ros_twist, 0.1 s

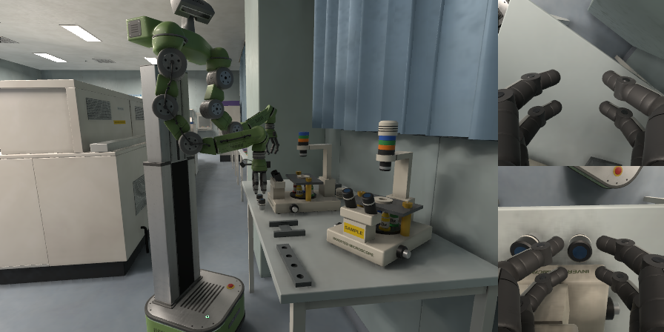R 362 32 873, 0 0 -100, -48 88 0, 32, tips 19 -24 147, 18 24 147, -18 23 147, -18 -23 147. L 260 513 992, 0 0 -100, 49 87 0, 42, tips 19 29 146, 18 -29 146, -18 -29 146, -18 29 147. Base. Camera 777 -1090 1195, -38 91 -17, 92 38 -2

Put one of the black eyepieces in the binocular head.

right_twist: {linear: {x: 0.010, y: 0.000, z: -0.058}, angular: {x: 0.00, y: 0.00, z: 0.00}}
right_gripper: {position: 0.022}
right_thumb: {thumb_x: 0.000, thumb_y: 0.030, thumb_z: -0.002}
right_index: {index_x: 0.000, index_y: -0.029, index_z: -0.001}
right_middle: {middle_x: 0.000, middle_y: -0.029, middle_z: -0.001}
right_ring: {ring_x: 0.000, ring_y: 0.036, ring_z: -0.002}
left_twist: {linear: {x: 0.000, y: 0.000, z: 0.000}, angular: {x: 0.00, y: 0.00, z: 0.00}}
left_gripper: {position: 0.042}
left_thumb: {thumb_x: 0.000, thumb_y: 0.000, thumb_z: 0.000}
left_index: {index_x: 0.000, index_y: 0.000, index_z: 0.000}
left_middle: {middle_x: 0.000, middle_y: 0.000, middle_z: 0.000}
left_ring: {ring_x: 0.000, ring_y: 0.000, ring_z: 0.000}
cmd_vel: {linear: {x: 0.000, y: 0.000}, angular: {z: 0.00}}
